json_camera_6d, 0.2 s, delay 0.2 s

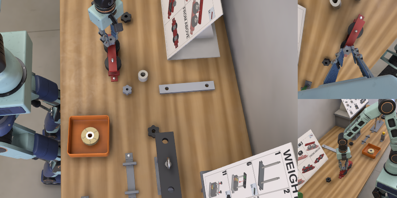R -134 -213 1294, -1 39 92, -70 66 -29, 29. Base. Camera 1183, 1 -39 -92
{"arm": {"position": [-0.134, -0.213, 1.294], "rotation": [0.716, 0.647, -0.262, -0.697, 0.656, -0.288], "gripper": 0.029}, "base": [0.000, 0.000, 0.000]}

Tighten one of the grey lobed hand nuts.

{"arm": {"position": [-0.132, -0.212, 1.295], "rotation": [-0.017, 0.919, -0.395, -1.000, -0.019, -0.001], "gripper": 0.019}, "base": [0.000, 0.000, 0.000]}
